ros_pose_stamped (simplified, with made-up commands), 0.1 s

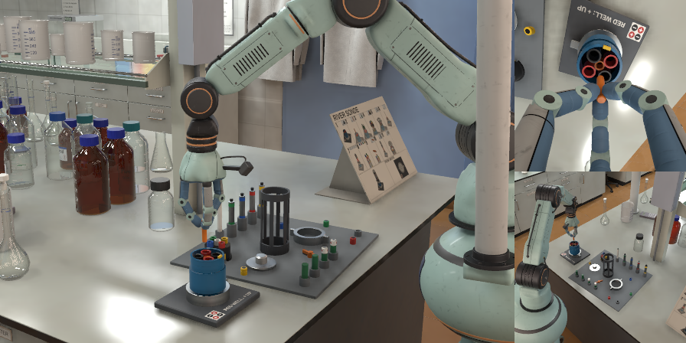R 468 304 985, -1 -1 -100, 18 98 -1, 4, tips 0 -9 146, 9 6 146, -9 5 146. Base. Camera -303 1311 1446, 52 -81 -27, -84 -54 1
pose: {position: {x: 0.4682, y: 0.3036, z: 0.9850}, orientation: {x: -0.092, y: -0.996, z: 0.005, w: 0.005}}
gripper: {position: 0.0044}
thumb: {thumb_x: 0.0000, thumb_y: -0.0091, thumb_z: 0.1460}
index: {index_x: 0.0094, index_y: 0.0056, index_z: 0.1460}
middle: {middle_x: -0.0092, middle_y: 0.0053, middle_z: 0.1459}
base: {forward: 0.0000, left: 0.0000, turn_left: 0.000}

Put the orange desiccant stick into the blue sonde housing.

pose: {position: {x: 0.4689, y: 0.3045, z: 0.9760}, orientation: {x: -0.092, y: -0.996, z: 0.001, w: 0.003}}
gripper: {position: 0.0000}
thumb: {thumb_x: 0.0000, thumb_y: 0.0008, thumb_z: 0.1408}
index: {index_x: -0.0037, index_y: -0.0021, index_z: 0.1379}
middle: {middle_x: 0.0041, middle_y: -0.0024, middle_z: 0.1378}
base: {forward: 0.0000, left: -0.0002, turn_left: 0.000}
